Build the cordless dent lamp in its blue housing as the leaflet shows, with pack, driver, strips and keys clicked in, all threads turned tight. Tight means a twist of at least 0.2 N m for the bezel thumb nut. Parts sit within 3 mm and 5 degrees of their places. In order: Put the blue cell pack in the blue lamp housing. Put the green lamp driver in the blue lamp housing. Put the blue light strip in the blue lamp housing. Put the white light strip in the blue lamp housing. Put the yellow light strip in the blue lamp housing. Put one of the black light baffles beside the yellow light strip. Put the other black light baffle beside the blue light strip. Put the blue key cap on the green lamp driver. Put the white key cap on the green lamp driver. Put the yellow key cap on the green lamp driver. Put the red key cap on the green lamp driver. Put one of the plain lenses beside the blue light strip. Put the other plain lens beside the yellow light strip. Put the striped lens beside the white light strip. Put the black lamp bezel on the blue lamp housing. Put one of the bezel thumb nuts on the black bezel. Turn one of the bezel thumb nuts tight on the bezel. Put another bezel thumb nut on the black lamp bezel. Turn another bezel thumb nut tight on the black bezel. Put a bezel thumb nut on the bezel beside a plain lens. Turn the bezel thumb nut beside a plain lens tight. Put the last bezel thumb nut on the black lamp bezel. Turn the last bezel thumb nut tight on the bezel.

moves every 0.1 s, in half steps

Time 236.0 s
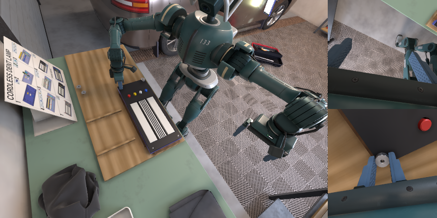C555 R454674403500600499512499401025e444623478 L590619298500600499430500571110e646598333

R500500500500620500500e501502498
R500500500500620500500
R500500500500620500500
R500500500500620500500
R500500500500620500500
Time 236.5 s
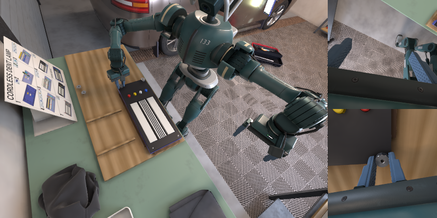C555 R454674403500600500423499437025e444625478 L590619298500600499430500571110e646598333

R500500500500620500500
R500500500500620500500
R500500500500620500500
R500500500500620500500
R500500500500620500500
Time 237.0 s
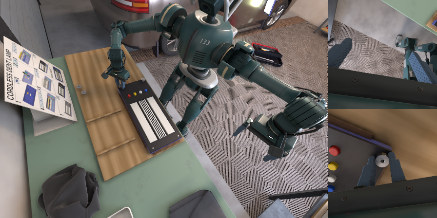C555 R454674404500600500414500552025e445628477 L590619298500600499430500571110e646598333

R500500500498620499500
R500500500500618500500
R500500500500618500500
R500500500500620500500
R500500500500620500500
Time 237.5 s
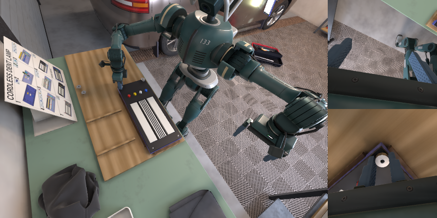C555 R454674403500600500497500600025e446632477 L590619298500600499430500571110e646598333

R500500500500620500500
R500500500500620500500
R500500500500620500500e504510498
R500500500500612500500
R500500500500570500500
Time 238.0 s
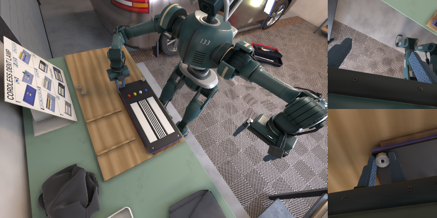C555 R454674403500600499590500543025e448635476 L590619298500600499430500571110e646598333

R500500500500526500500
hold
hold
R500500500500452500510
R500500500500406500506
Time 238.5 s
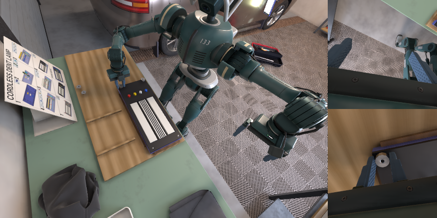C555 R454674403500600499581501559032e448635476 L590619298500600499430500571110e646598333

R500500500500388500500
R500500500500386500500
R500500500500386500500
R499500502500386500500
R500500500500386500500
